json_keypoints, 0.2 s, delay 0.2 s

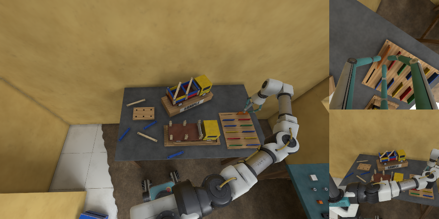R 446 -763 876, 0 0 -100, -97 23 0, 24, tips 0 -18 200, 16 9 200, -16 9 200. Base. Camera 101 -31 1815, 48 -12 -87, -26 -97 -1
{"arm": {"points": [446.0, -762.5, 996.2, 466.9, -767.6, 876.1, 424.4, -757.6, 876.2], "thumb": [0.0, -17.7, 199.6], "index": [15.9, 9.2, 199.6], "middle": [-16.0, 9.4, 199.7]}, "base": [0.0, 0.0, 0.000]}

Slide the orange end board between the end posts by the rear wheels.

{"arm": {"points": [445.8, -761.2, 968.4, 462.1, -765.2, 848.4, 428.7, -757.4, 848.5], "thumb": [0.0, -12.7, 199.6], "index": [10.9, 6.2, 199.6], "middle": [-11.0, 6.4, 199.7]}}
